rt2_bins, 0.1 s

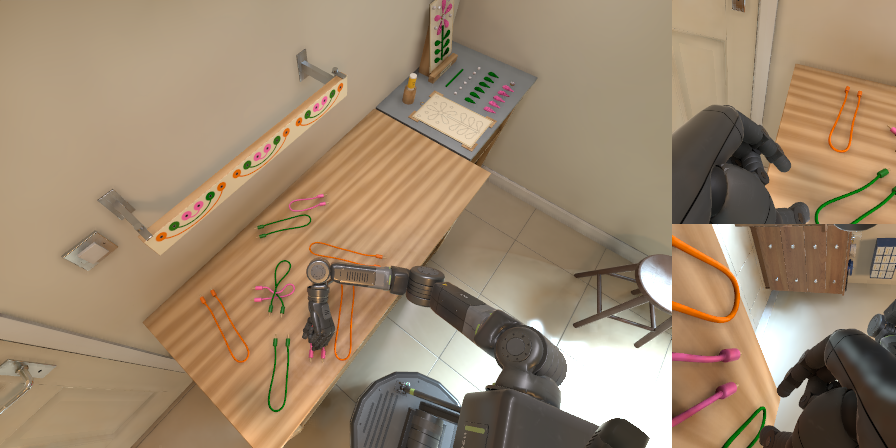R 468 -120 74, 30 69 -66, -90 44 5, 16, tips 15 25 124, 15 68 125, 6 44 74, -10 40 66, -21 39 59. L 462 180 205, 12 -70 -71, -98 -18 1, 17, tips 15 -24 124, 15 -69 125, 6 -43 74, -10 -40 66, -22 -39 59. Base. Camera 313 -14 1100, 21 -43 -88, -92 -39 -2

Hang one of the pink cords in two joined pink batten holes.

0 128 129 128 128 128 128 212 128 128 128 128 128 128 128 128 128 128 128 128 128 128 128 128 129 128 128 128 128 209 128 128 128 128 128 128 128 128 128 128 128 128 128 128 128 127 126 129
